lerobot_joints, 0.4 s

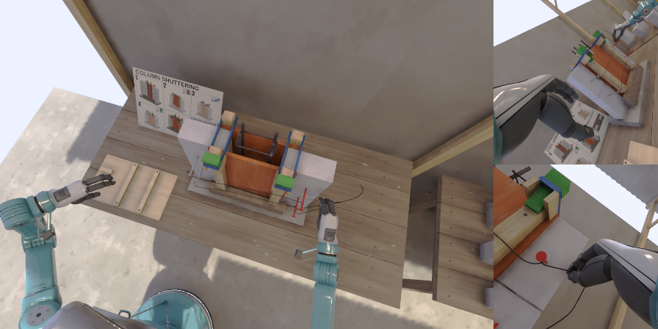R joints 100 77 -74 86 -119 -3 -150, 731 -467 329, 86 18 -47, 48 3 88, 0, tips 15 46 123, 23 52 126, 5 45 124. L joints 76 45 0 122 78 -87 2, 556 236 363, 50 -28 -82, -57 61 -56, 66, tips 15 -6 125, 21 -87 126, 4 -87 126. Torso joints 96. Base. Camera 459 -261 1203, 35 8 -93, 29 -96 2
{"right_j1.pos": 100.4, "right_j2.pos": 77.4, "right_j3.pos": -74.1, "right_j4.pos": 85.7, "right_j5.pos": -119.2, "right_j6.pos": -3.2, "right_j7.pos": -149.8, "right_grip.pos": 0, "right_thumb_x.pos": 15.4, "right_thumb_y.pos": 46.3, "right_thumb_z.pos": 123.1, "right_index_x.pos": 22.5, "right_index_y.pos": 52.2, "right_index_z.pos": 125.5, "right_middle_x.pos": 4.6, "right_middle_y.pos": 45.5, "right_middle_z.pos": 123.6, "left_j1.pos": 75.6, "left_j2.pos": 44.5, "left_j3.pos": 0.1, "left_j4.pos": 122.2, "left_j5.pos": 77.6, "left_j6.pos": -86.8, "left_j7.pos": 2.0, "left_grip.pos": 69, "left_thumb_x.pos": 15.4, "left_thumb_y.pos": -6.1, "left_thumb_z.pos": 124.6, "left_index_x.pos": 21.2, "left_index_y.pos": -87.1, "left_index_z.pos": 125.8, "left_middle_x.pos": 4.5, "left_middle_y.pos": -86.9, "left_middle_z.pos": 125.6, "t1.pos": 96.4, "forward.pos": 0.0, "left.pos": 0.0, "turn_left.pos": 0.0}

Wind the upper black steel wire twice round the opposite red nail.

{"right_j1.pos": 97.4, "right_j2.pos": 77.1, "right_j3.pos": -69.2, "right_j4.pos": 86.5, "right_j5.pos": -119.9, "right_j6.pos": -0.4, "right_j7.pos": -153.5, "right_grip.pos": 0, "right_thumb_x.pos": 17.1, "right_thumb_y.pos": 57.8, "right_thumb_z.pos": 118.4, "right_index_x.pos": 20.3, "right_index_y.pos": 42.1, "right_index_z.pos": 120.9, "right_middle_x.pos": 4.0, "right_middle_y.pos": 44.6, "right_middle_z.pos": 123.3, "left_j1.pos": 75.6, "left_j2.pos": 44.5, "left_j3.pos": 0.1, "left_j4.pos": 122.2, "left_j5.pos": 77.6, "left_j6.pos": -86.7, "left_j7.pos": 2.0, "left_grip.pos": 69, "left_thumb_x.pos": 15.0, "left_thumb_y.pos": -5.4, "left_thumb_z.pos": 124.6, "left_index_x.pos": 21.2, "left_index_y.pos": -87.4, "left_index_z.pos": 125.7, "left_middle_x.pos": 4.6, "left_middle_y.pos": -87.0, "left_middle_z.pos": 125.6, "t1.pos": 96.4, "forward.pos": 0.0, "left.pos": -0.1, "turn_left.pos": 0.0}
